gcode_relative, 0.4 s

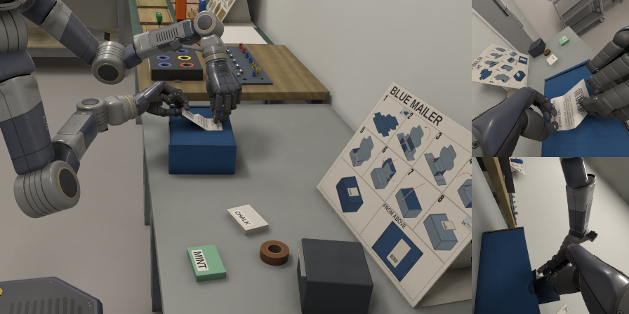R 475 15 114, 91 -10 -40, 36 70 62, 0, tips 14 44 123, 23 51 125, 5 50 123, -10 43 56, -22 42 51. L 563 10 95, -1 0 -100, -20 98 0, 9, tips 15 -35 124, 23 -58 125, 6 -58 125, -9 -40 66, -21 -39 60. Base. Camera 255 -1266 649, 25 86 -45, 97 -24 7

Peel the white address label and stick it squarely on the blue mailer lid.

T1 G91 G1 X-0.4 Y0.0 Z0.2
T1 M100 (thumb) -0.1 3.2 -1.6
T1 M100 (index) 0.2 -2.2 -1.1
T1 M100 (middle) 0.0 -1.9 -1.0
T2 G91 G1 X0.0 Y1.1 Z-8.7 A0.0 B0.0 C0.0 S8.7
